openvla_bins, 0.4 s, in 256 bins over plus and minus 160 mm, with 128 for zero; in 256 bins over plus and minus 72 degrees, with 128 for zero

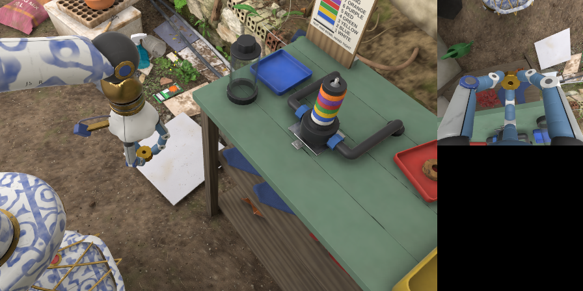R -156 14 722, 0 58 82, 17 -80 57, 25, tips 0 -19 146, 18 11 146, -19 11 146. Base. Camera 1499, 0 -57 -82

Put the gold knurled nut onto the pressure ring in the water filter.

128 111 104 128 128 128 19 128 128 128 128 128 128 128 128 128 128 128 128
